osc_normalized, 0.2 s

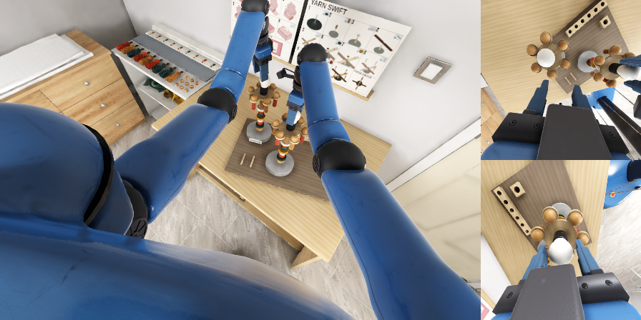R 668 81 362, 0 0 -100, -99 15 0, 57. L 749 253 438, 13 -11 -98, -66 -75 0, 48. Base. Camera 93 30 920, 48 23 -85, 43 -90 0

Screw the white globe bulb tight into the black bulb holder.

[0.003, 0.001, 0.021, 0.000, 0.000, 0.083, -0.21, 0.000, 0.000, 0.000, 0.000, 0.000, 0.000, -0.02, 0.000, 0.000, 0.000]
